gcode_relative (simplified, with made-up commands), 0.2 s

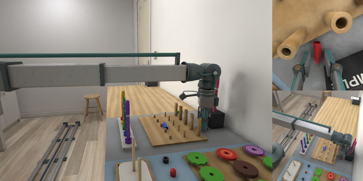R 1076 -40 845, -1 1 -100, 42 91 0, 27. Base. Camera 701 -599 1141, 15 96 -22, 99 -15 -2

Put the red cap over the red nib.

G91 G1 X0.2 Y-0.3 Z-3.9
